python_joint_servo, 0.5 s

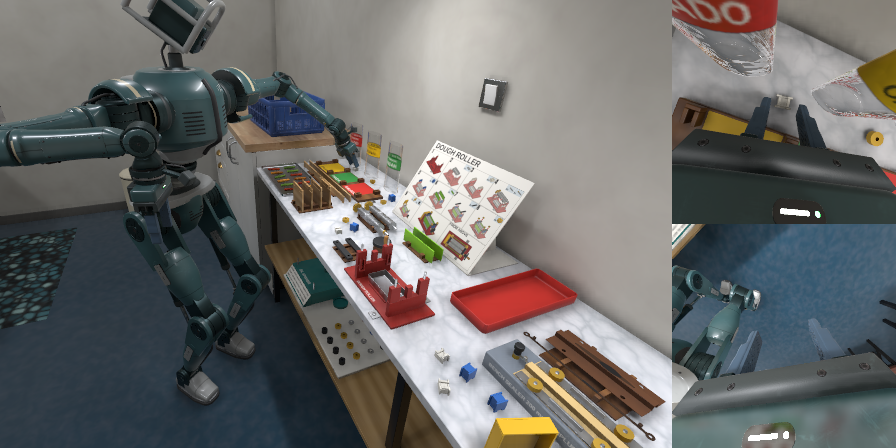R joints 92 96 -90 139 -88 91 12, 270 -347 179, 0 1 -100, 51 -86 -1, 66. L joints 68 97 -101 86 -119 40 -111, 332 700 40, 27 42 -86, 85 -53 0, 37. Torso joints 402. Base. Camera 908 -842 597, -34 81 -48, 91 41 4
right.servo_j([1.614, 1.679, -1.572, 2.430, -1.536, 1.590, 0.212])
right.gripper.move(0.066)
left.servo_j([1.192, 1.689, -1.771, 1.510, -2.069, 0.703, -1.939])
left.gripper.move(0.037)
torso.move(0.402)
base.move(0.000, 0.000, 0.000)

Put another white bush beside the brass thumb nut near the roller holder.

left.servo_j([1.162, 1.641, -1.799, 1.433, -2.048, 0.634, -1.948])
